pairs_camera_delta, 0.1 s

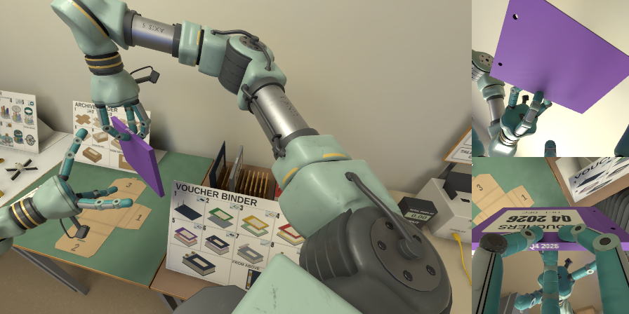R -250 -57 511, -1 76 65, 25 63 -73, 18, tips 0 -18 147, 17 10 146, -11 7 144. L -292 38 510, 72 -45 53, -35 43 83, 142, tips 0 108 128, 95 -55 129, -96 -55 128. Base. Head -49 40. Camera 724, 0 -76 -65

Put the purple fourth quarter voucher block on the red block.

R: position x=+0 y=-1 z=-1 rotation rx=+0.0 ry=+0.0 rz=+0.1 grip=-14 thumb thumb_x=+0 thumb_y=+6 thumb_z=-2 index index_x=-7 index_y=+1 index_z=-2 middle middle_x=+14 middle_y=-9 middle_z=-9 | L: position x=+28 y=-18 z=+18 rotation rx=-2.0 ry=-0.7 rz=+0.0 thumb thumb_x=+0 thumb_y=+1 thumb_z=-1 index index_x=+0 index_y=+0 index_z=+0 middle middle_x=+0 middle_y=+0 middle_z=-1
